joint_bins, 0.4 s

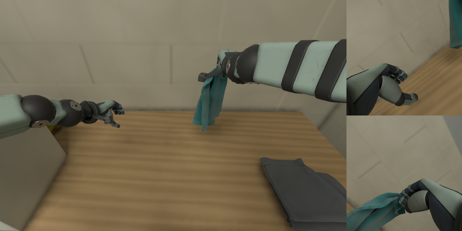R joints 155 6 23 93 28 10 -3, 664 -158 487, 57 -6 -82, 82 -7 57, 0, tips 15 40 101, 17 52 106, 3 50 105, -11 44 102. L joints 143 43 33 108 22 6 -27, 589 198 335, 23 -29 -93, -97 4 -25, 45, tips 13 -11 104, 17 -68 105, 4 -69 105, -10 -70 103. Torso joints 789. Base. Head 0 40. Camera 140 1 731, 76 0 -65, 0 -100 0

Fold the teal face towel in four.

127 128 132 127 114 126 118 0 128 128 128 128 128 128 128 128 128 128 128 128 95 143 135 122 83 120 123 141 128 131 128 128 127 128 128 128 128 128 130 128 128 128 128 128 128 128
